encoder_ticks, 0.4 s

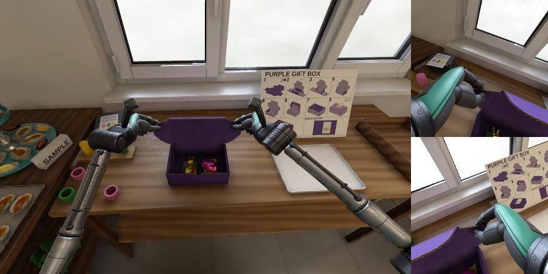R joints 26 38 -34 108 9 -52 105, 596 -144 175, 49 60 -63, 78 -63 1, 0, tips 15 39 124, 23 51 125, 6 57 125, -10 41 58, -21 41 53. L joints 17 12 -11 104 13 -54 67, 605 134 174, 44 -64 -63, -83 -56 0, 0, tips 15 -38 123, 23 -50 124, 7 -55 125, -10 -40 59, -21 -40 54. Torso joints 290. Base. Head -3 40. Camera 119 -5 589, 71 -5 -70, -6 -100 0
2348,2484,1658,3274,2146,1460,3238,0,15,39,124,23,51,125,6,57,125,-10,41,58,-21,41,53,2244,2188,1927,3233,2192,1435,2812,0,15,-38,123,23,-50,124,7,-55,125,-10,-40,59,-21,-40,54,290,0,0,2048,2009,2501

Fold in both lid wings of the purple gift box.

2281,2425,1655,3342,1969,1359,3339,0,18,62,114,21,42,121,5,45,119,-11,42,56,-21,42,52,2177,2184,1872,3316,2020,1422,2982,0,18,-60,114,20,-41,120,5,-43,119,-10,-41,58,-21,-41,52,290,0,0,2048,2009,2501
